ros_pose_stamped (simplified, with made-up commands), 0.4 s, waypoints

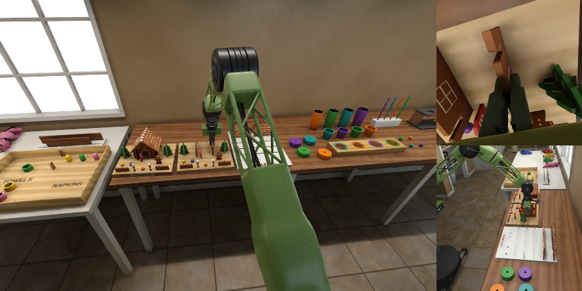R 990 119 41, 2 0 -100, 0 -100 0, 6. Base. Camera 26 185 757, 80 -9 -60, -11 -99 0
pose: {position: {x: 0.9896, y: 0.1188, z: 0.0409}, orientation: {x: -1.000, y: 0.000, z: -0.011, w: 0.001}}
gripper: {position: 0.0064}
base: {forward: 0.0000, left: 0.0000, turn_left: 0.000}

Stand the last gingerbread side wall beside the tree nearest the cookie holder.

pose: {position: {x: 0.9900, y: 0.1189, z: 0.0384}, orientation: {x: -1.000, y: 0.000, z: -0.003, w: -0.001}}
gripper: {position: 0.0000}
base: {forward: 0.0000, left: -0.0001, turn_left: 0.000}
